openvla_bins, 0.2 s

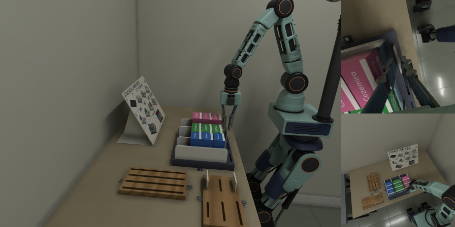R 291 64 1262, -2 94 34, 99 6 -10, 14. Base. Camera 570, 2 -94 -35

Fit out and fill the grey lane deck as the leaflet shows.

128 104 118 128 128 128 26 128 128 128
